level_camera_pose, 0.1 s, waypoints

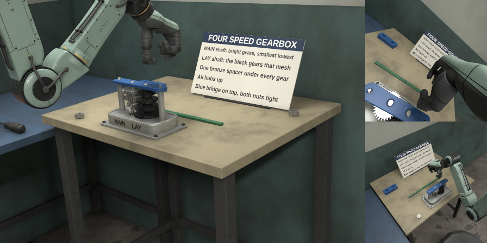R -81 314 1473, 2 100 0, 68 -2 74, 22, tips 23 28 129, 22 85 131, 8 53 89, -13 48 80. Base. Camera 494, -2 32 95, 100 6 0
R480579618502600500568498574022t500500500i500500500m500500500r500500500 B500500500

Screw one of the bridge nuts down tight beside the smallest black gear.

R480579619501600501567499574022r500500499 B540500500
